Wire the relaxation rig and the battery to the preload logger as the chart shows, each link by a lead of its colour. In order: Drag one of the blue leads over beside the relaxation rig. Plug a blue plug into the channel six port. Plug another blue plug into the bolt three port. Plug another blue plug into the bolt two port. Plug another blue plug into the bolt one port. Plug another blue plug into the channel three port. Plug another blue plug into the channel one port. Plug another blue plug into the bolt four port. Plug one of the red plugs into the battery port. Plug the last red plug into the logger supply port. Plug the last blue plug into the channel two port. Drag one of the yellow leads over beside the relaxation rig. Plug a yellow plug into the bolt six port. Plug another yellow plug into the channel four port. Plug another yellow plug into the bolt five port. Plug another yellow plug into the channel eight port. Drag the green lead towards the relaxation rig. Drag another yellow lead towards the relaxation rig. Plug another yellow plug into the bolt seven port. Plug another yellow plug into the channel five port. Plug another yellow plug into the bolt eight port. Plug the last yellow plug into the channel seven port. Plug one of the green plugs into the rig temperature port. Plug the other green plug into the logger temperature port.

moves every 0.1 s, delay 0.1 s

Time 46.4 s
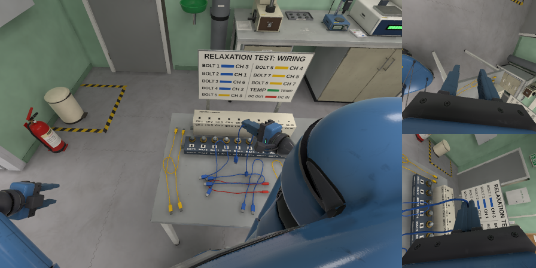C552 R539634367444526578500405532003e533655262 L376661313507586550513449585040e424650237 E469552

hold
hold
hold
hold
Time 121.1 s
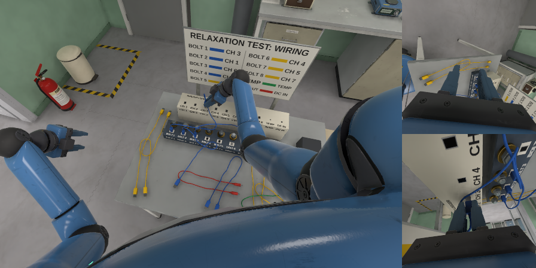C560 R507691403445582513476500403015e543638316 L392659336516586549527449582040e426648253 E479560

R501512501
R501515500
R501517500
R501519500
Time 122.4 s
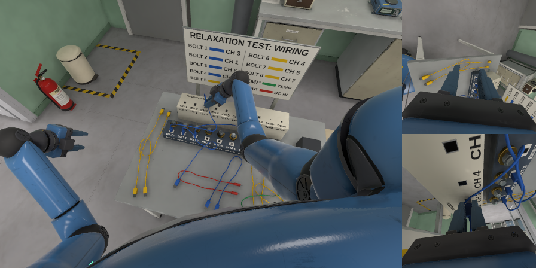C560 R507692403445583513476499403015e543638316 L392659336516586549527449582040e425648253 E479560

R501503501501500503500
R502503501502501505500
R501505500
R500507499500500500500
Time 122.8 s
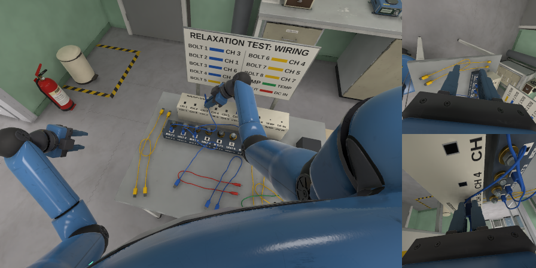C560 R507692403441580514476499403015e544639315 L392659336516586548527449582040e425648252 E479560

R501508499
R501508499
R501508499
R501507499
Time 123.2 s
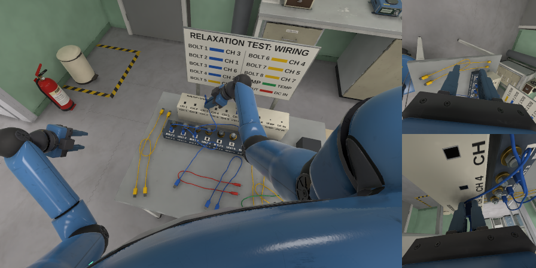C560 R507694403440579515476500403015e544638315 L392659336516586549527449582040e425648252 E479560

R501505499
R501502499
R501500499
R501498499
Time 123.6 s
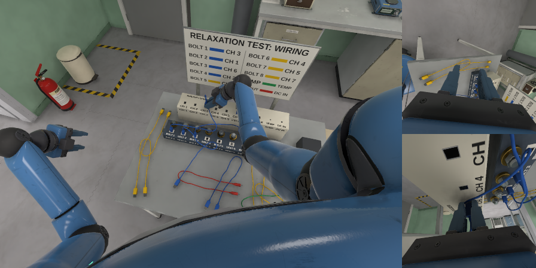C560 R507694403440579515476500403015e544639315 L392659336516586549527449582040e425648252 E479560

hold
hold
R501498499500500500510
hold
hold
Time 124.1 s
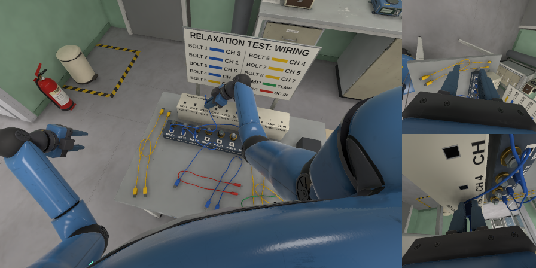C560 R507694402441580514476499403015e544639314 L392659335516586548527449582040e425647252 E479560

hold
hold
hold
R500500500499500499500
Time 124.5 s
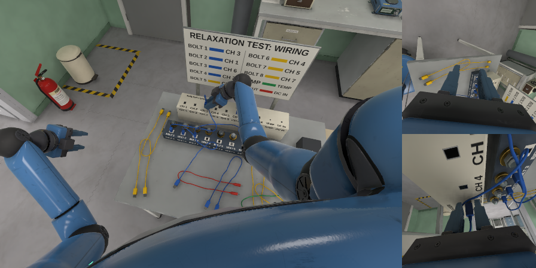C560 R507693402441580514476499403025e544639315 L392659336516586548527449582040e425648252 E479560

R500501500499500496500
R500501500499500494500
hold
hold
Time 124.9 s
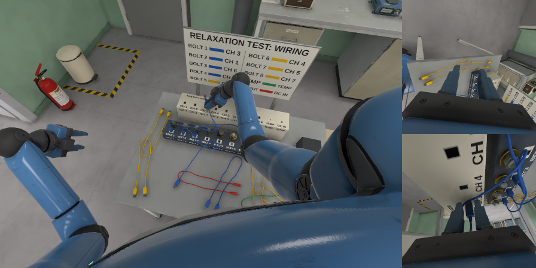C560 R507694402445583513476499403025e543638315 L392659335516586548527449582040e425647252 E479560

hold
R500500500500500500475
hold
hold
hold
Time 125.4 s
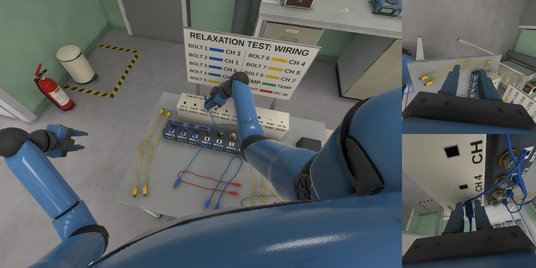C560 R507694402446583513476499403025e543638315 L392659336516586548527449582040e425647252 E479560

hold
R500499500
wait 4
R500498500
hold
hold
hold
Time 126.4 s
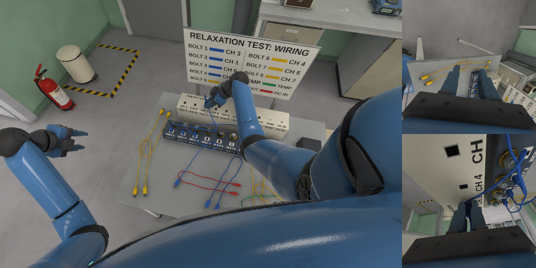C560 R507694402446583513476499403015e543638315 L392659335516586548527449582040e425647252 E479560

R500500500
R499501500501500501500
R499503499
R499505499
R499508500
R499509500
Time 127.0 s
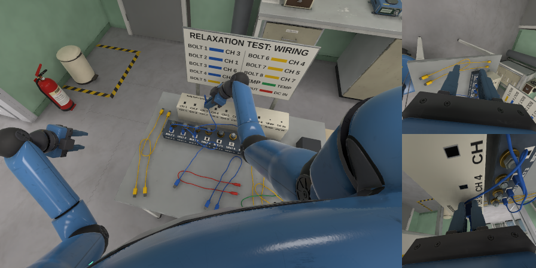C560 R507694403445583514476500403015e543638315 L392659336516586549527449582040e425648252 E479560

R499507499
R499504499
R499502499
R499499499
